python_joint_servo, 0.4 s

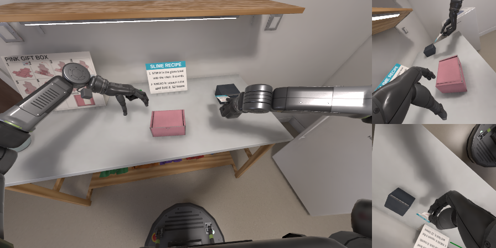R joints 115 55 -117 122 -126 59 77, 543 -230 964, 97 6 -22, -22 -1 -97, 0, tips 15 40 124, 24 52 125, 7 51 125, -10 43 56, -22 42 51. L joints 77 49 -63 83 110 -66 -38, 546 191 946, -3 -21 -98, -41 89 -18, 89, tips 15 6 124, 24 -95 125, 6 -101 125, -10 -40 66, -22 -39 60. Torso joints 249. Base. Head -4 45. Camera 112 -6 1333, 64 -5 -77, -7 -100 1
right.servo_j([2.000, 0.953, -2.046, 2.127, -2.202, 1.037, 1.338])
right.gripper.move(0.000)
right.move_thumb(0.015, 0.040, 0.124)
right.move_index(0.024, 0.052, 0.125)
right.move_middle(0.007, 0.051, 0.125)
right.move_ring(-0.010, 0.043, 0.056)
right.move_little(-0.022, 0.042, 0.051)
left.servo_j([1.338, 0.861, -1.107, 1.442, 1.919, -1.156, -0.667])
left.gripper.move(0.089)
left.move_thumb(0.015, 0.006, 0.124)
left.move_index(0.024, -0.095, 0.125)
left.move_middle(0.006, -0.101, 0.125)
left.move_ring(-0.010, -0.040, 0.066)
left.move_little(-0.022, -0.039, 0.060)
torso.move(0.249)
base.move(0.000, 0.000, 0.000)
head.move(-0.068, 0.794)

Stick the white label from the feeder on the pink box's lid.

right.servo_j([1.952, 0.600, -1.955, 2.116, -2.164, 1.237, 1.652])
right.move_thumb(0.017, 0.050, 0.121)
right.move_index(0.023, 0.047, 0.123)
right.move_middle(0.006, 0.046, 0.122)
right.move_ring(-0.010, 0.044, 0.056)
right.move_little(-0.021, 0.041, 0.052)
left.servo_j([1.362, 0.714, -1.118, 1.381, 1.876, -1.131, -0.778])
left.gripper.move(0.078)
left.move_thumb(0.015, 0.003, 0.124)
left.move_index(0.024, -0.085, 0.125)
left.move_middle(0.006, -0.092, 0.125)
left.move_little(-0.021, -0.039, 0.060)
head.move(-0.067, 0.794)
